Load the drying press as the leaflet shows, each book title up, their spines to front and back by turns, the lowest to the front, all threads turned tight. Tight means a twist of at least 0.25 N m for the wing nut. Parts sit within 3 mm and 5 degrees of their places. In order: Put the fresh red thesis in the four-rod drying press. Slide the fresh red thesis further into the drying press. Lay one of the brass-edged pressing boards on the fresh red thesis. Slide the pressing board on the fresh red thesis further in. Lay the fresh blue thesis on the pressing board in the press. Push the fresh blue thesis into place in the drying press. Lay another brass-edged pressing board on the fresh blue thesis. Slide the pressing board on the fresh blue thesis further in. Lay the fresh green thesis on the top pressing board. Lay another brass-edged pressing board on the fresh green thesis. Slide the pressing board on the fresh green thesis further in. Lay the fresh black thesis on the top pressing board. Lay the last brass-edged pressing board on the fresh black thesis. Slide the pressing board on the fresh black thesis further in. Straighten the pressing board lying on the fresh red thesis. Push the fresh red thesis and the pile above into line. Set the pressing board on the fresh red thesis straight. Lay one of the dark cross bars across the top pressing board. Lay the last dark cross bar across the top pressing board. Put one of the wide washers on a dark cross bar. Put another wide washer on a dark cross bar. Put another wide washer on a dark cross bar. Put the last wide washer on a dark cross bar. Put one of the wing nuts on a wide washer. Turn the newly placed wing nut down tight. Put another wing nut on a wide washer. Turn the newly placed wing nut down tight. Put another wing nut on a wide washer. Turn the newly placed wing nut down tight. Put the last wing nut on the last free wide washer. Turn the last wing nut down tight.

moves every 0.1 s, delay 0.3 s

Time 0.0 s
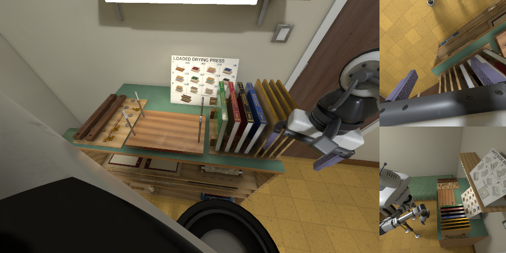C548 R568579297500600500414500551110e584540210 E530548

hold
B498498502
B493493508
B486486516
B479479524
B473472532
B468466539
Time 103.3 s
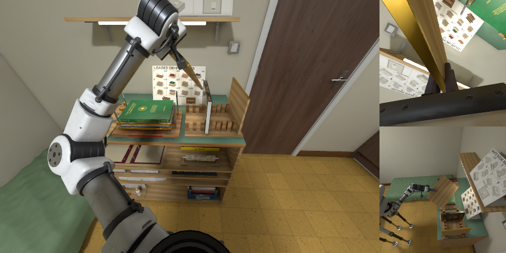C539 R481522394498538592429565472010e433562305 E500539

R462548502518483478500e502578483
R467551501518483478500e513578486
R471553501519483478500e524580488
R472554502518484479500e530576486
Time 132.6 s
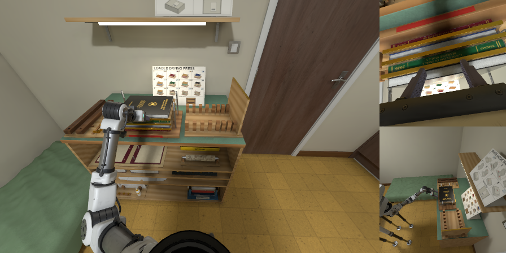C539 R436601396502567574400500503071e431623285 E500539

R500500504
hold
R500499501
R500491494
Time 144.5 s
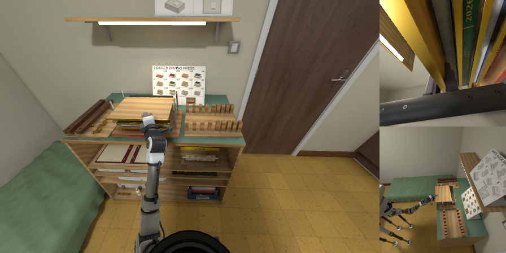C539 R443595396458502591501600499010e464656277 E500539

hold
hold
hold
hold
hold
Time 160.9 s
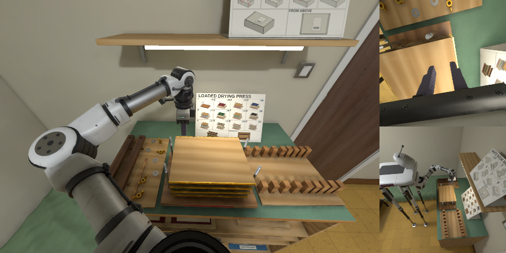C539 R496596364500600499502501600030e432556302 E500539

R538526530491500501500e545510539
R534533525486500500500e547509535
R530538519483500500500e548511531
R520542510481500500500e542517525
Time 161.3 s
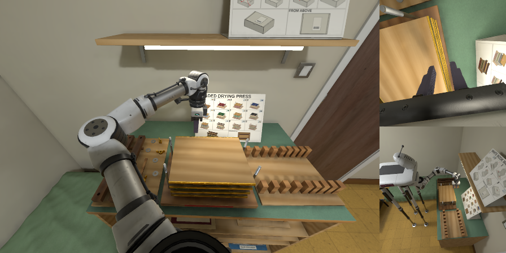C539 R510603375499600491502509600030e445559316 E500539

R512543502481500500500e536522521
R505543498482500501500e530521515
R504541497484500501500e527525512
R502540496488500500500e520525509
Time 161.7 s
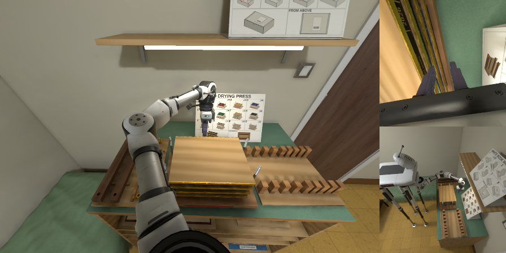C539 R521619382499594467502533594030e463564329 E500539

R501538496492500500500
R499532497495500500500
R500525497497500500500
R500515498498500500500
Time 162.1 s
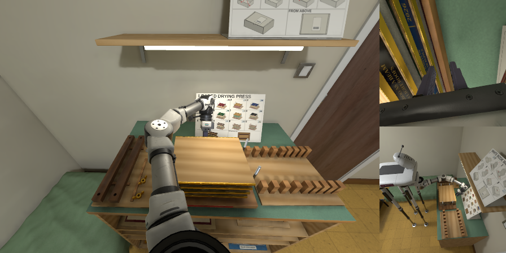C539 R522636381499586448502552586030e474574334 E500539

hold
hold
hold
hold
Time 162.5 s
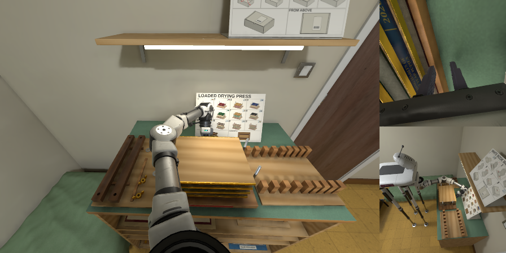C539 R522644379499583444502556583030e477581335 E500539

R500504498499500500503
R500508495
R500508493498500500500
R500504492
R500501492
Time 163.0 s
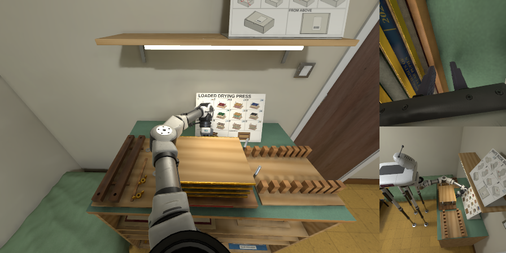C539 R522645379499583444502556583032e477581335 E500539

R500500493
R500500494
R500500495
R500500494e495497498
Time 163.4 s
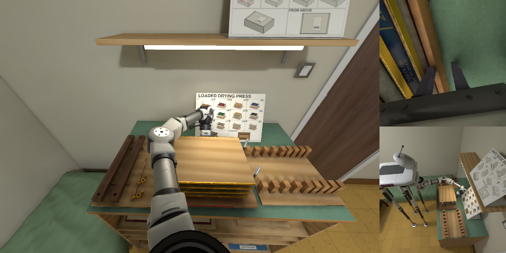C539 R522647376499582443502557582033e475583335 E500539

R500500492e494497498
R500501490e494497498
R500501489499501500500e494499498
Re494502498
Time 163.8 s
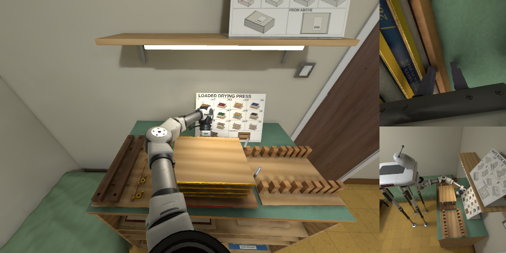C539 R522647375499582443501557582031e473582334 E500539

hold
R500501493
hold
hold
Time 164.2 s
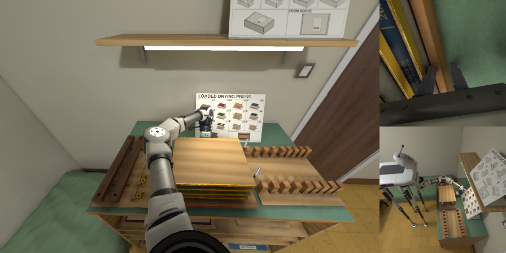C539 R522646374499583444502556583031e472581334 E500539

R500501492
hold
R500501491
hold
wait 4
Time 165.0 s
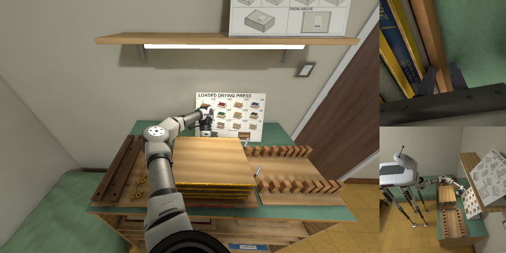C539 R522646373499583444501556583030e471580333 E500539

hold
hold
R500501490
hold
hold
R500501491
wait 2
R500501499
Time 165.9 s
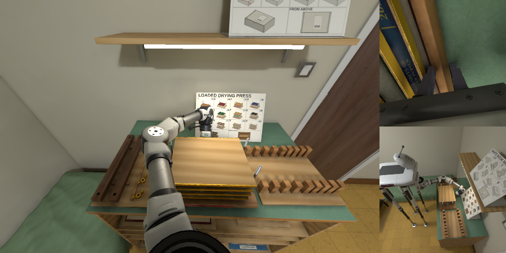C539 R522646373499583444502556583031e471581333 E500539

R500501506
R500498512
R501494516502500500500
R500484514504500500500e505486502
R500472510506500500500
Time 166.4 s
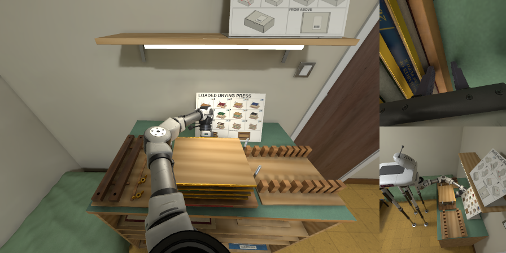C539 R522646375498582443502557582033e472582334 E500539

R499458506509500500500
R499451505512500499500e481466492
R497448504515500499500e476462488
R496451503518500500500e474462484
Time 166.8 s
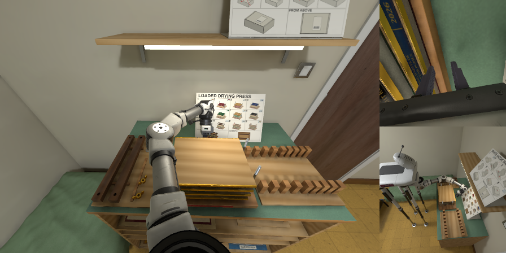C539 R522639380499586448502552586033e475578335 E500539

R494456502518497500500e473464481
R492461501517493501500
R489470499513487501500
R487478497510484501500
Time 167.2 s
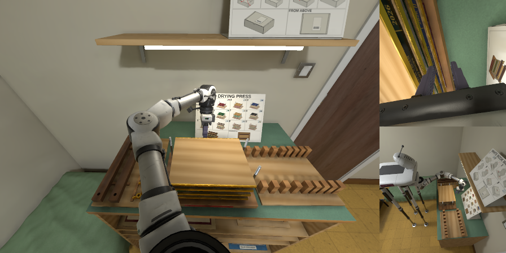C539 R521618381499595469502531595033e466563330 E500539

R486483496508482501500
R486484496508482502500
R486484496508482502500
R487484496508481501503e483494485
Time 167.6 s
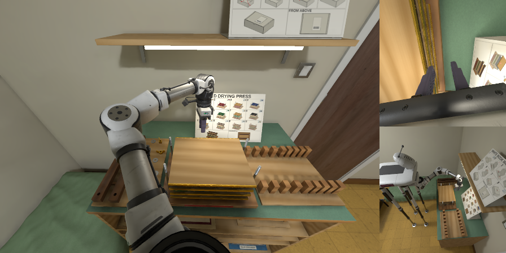C539 R516607380501599486484514598033e456553322 E500539

R487487496507481500500e483498486
R487491497506481499507
R489494499506482498500
R490496499506482497505e483509489
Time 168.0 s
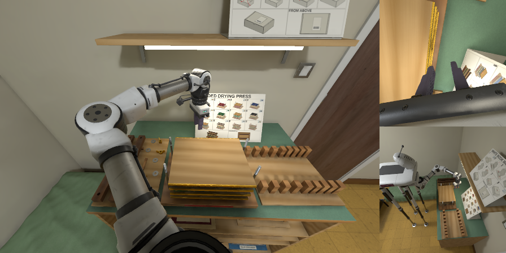C539 R511600379501600498458502591033e449548315 E500539

R490498499506481496500e482512489
R489499500506481496505
R490498500506481496500
R490497499506482496504
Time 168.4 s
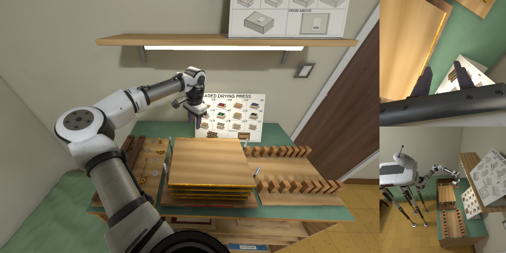C539 R506598378503600507436497577045e442548310 E500539

R489497499506481496500
R489498499506481496505e489494483
R489498499506481496500
R489497499506482496505
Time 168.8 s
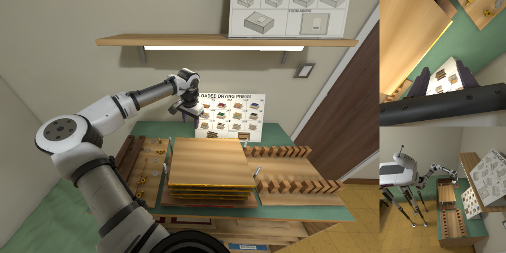C539 R502597378506598517418495557054e436550304 E500539

R489497499506482496500e489507489
R489498499506482497504e488513491
R489498499506482497500e490509491
R490497499506483497500e493499489
